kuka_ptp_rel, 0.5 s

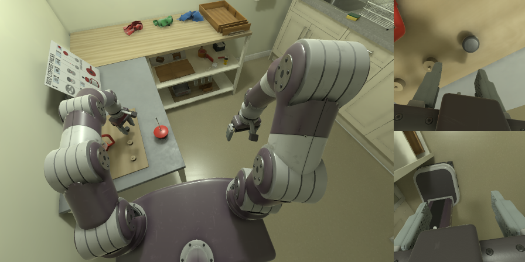R joints 19 -1 28 124 0 29 -19, 310 -273 205, 0 0 -100, 0 -100 0, 94. L joints 8 48 35 51 3 49 46, 549 246 73, -4 -4 -100, 82 -57 -1, 52. Torso joints 791. Base. Camera 10 -15 802, 51 -11 -85, -22 -98 0

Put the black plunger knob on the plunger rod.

R: PTP_REL {A1 0.02, A2 -0.46, A3 0.79, A4 -0.41, A5 0.01, A6 0.07, A7 -0.03}
L: PTP_REL {A1 0.85, A2 9.81, A3 -8.72, A4 -4.53, A5 -2.24, A6 1.86, A7 30.61}
